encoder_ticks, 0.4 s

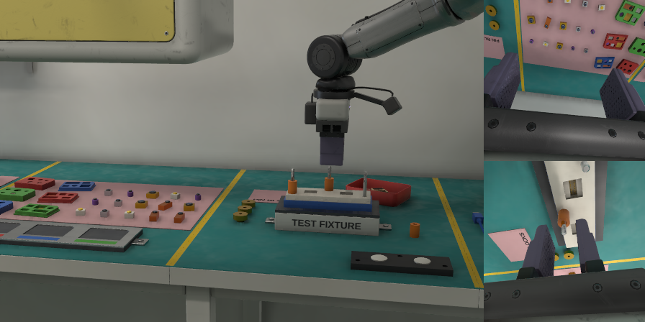R joints 84 48 -113 106 77 -65 -28, 475 -247 122, 0 0 -100, -100 0 0, 28. L joints 82 34 -82 116 85 -96 80, 448 107 295, 0 0 -100, 0 100 0, 94. Torso joints 401. Base. Camera -658 -294 369, 96 18 -22, 18 -98 0
3001,2590,766,3256,2927,1305,1732,28,2976,2440,1120,3364,3019,953,2963,94,401,0,0,2048

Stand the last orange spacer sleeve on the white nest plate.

3012,2699,743,3290,2919,1324,1658,28,2974,2441,1118,3364,3015,955,2963,94,403,0,0,2048
